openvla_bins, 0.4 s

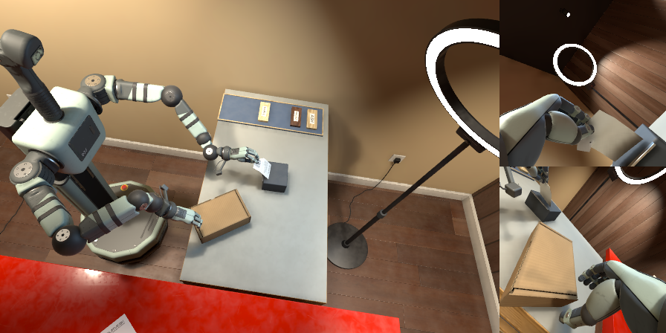R -232 211 1220, 5 49 87, 99 12 -12, 54, tips 12 4 105, 18 69 105, 4 73 105, -10 74 102. L 26 -23 1360, 83 36 43, -55 37 74, 0, tips 13 -35 104, 19 -42 105, 3 -45 105, -10 -39 101. Base. Camera 2179, 7 -50 -86

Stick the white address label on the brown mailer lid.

131 135 122 123 133 136 95 128 136 128 128 124 128 128 122 128 128 121 128 100 148 97 125 148 164 0 128 128 128 128 128 128 128 128 128 128 128 128 128 128 128
